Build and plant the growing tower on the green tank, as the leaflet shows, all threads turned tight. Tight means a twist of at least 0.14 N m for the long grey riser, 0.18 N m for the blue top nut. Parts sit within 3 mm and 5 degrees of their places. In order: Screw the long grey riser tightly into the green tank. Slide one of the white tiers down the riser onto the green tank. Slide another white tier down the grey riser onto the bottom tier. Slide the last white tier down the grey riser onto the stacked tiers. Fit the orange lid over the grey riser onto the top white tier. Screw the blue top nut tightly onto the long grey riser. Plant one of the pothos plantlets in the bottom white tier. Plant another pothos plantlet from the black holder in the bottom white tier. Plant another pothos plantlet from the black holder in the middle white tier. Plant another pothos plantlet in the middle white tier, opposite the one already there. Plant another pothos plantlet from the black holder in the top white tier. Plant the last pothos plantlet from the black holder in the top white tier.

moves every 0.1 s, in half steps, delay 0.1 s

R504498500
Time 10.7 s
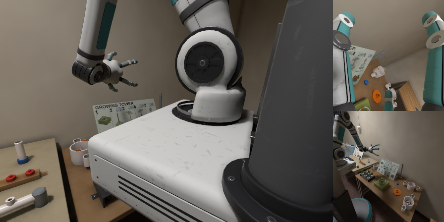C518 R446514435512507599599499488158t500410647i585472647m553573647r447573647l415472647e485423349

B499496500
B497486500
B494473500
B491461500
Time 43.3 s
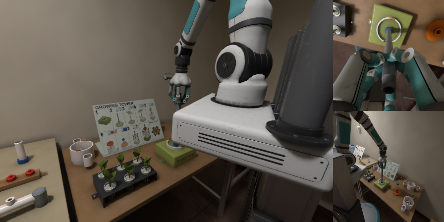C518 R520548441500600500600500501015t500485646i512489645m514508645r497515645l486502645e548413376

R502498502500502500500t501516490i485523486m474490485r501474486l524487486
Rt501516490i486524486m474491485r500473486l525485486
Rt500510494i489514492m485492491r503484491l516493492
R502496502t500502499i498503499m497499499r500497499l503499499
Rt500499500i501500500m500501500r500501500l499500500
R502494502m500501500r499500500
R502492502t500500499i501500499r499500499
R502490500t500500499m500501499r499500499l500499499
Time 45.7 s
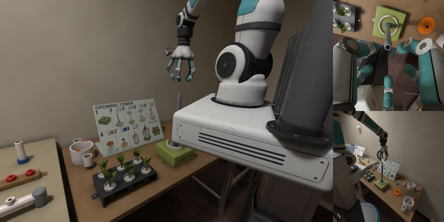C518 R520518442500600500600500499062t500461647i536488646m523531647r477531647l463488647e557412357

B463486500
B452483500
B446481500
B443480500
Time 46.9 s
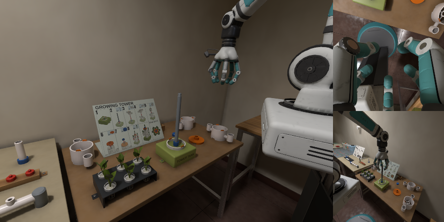C518 R568518432499600500600501499062t500461647i537488646m523531647r477531647l463488647e605412348

hold
hold
hold
hold
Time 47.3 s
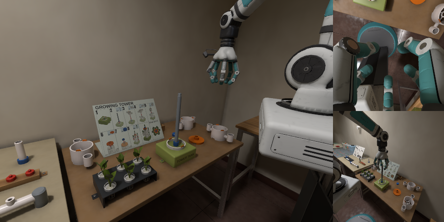C518 R567518432500600500600500499062t500461647i537488646m523531647r477531647l463488647e604412348

hold
R496508516498498498500
R490520535496490496500
R481540566503466494500
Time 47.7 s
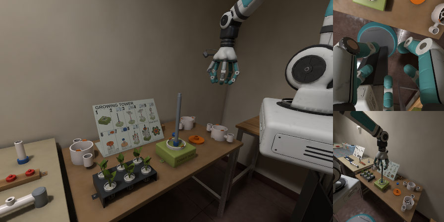C518 R567518433500600500600500499062t500461647i537488646m523531647r477531647l463488647e604412350

R472556590509438491500
R467564601515416488500
R465566605522404486500
R465568605520404486500
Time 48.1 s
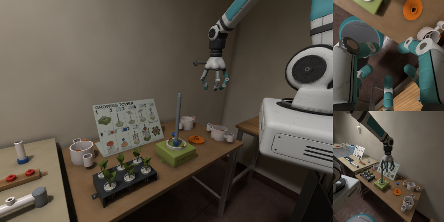C518 R562529451506600506592492539062t500461647i537488646m523531647r477531647l463488647e595413369

R465570603518408486500
R463576601514414483500
R464580597512420481500
R464584595508426483500
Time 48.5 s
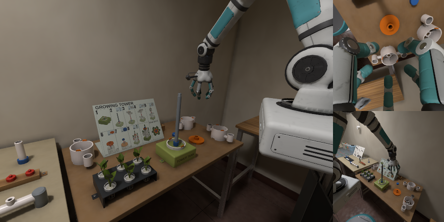C518 R554545474508597522545477586062t500461647i537488646m523531647r477531647l463488647e585421388

R464586591508432483500
R468586591508436483500
R468586591508440483500
R468586593510446485500
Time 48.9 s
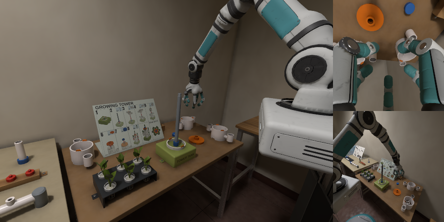C518 R546564494507595530493470595062t500461647i537488646m523531647r477531647l463488647e575436407

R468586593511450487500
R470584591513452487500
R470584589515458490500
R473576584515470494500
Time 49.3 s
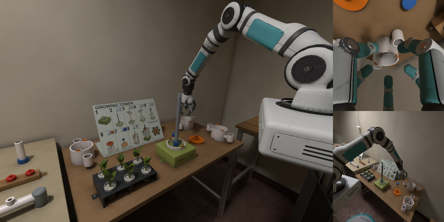C518 R539583514505592538455467583062t500461647i537488646m523531647r477531647l463488647e569457422

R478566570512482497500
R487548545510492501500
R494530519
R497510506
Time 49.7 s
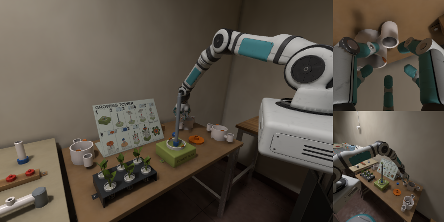C518 R534597529501589545442464573062t500461647i537488646m523531647r477531647l463488647e566476430

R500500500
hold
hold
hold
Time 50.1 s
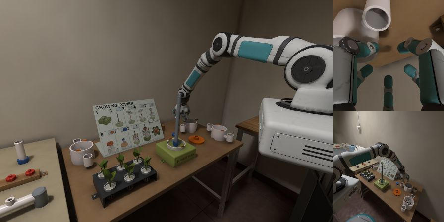C518 R534600530501588547442462572062t500461647i537488646m523531647r477531647l463488647e566478431

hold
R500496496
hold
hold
